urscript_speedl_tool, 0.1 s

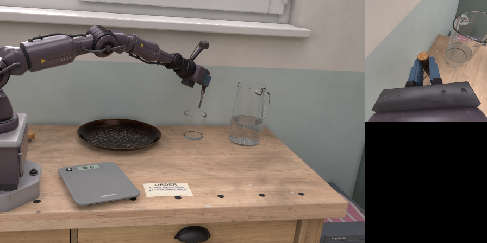R 108 377 1570, 62 44 65, 72 0 -69, 16. Camera 590, 3 32 95, 100 -9 0

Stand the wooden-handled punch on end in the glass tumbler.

speedl(in_tool([-0.083, 0.000, 0.040, 0.00, 0.00, 0.00]), a=5)
rq_move(255)
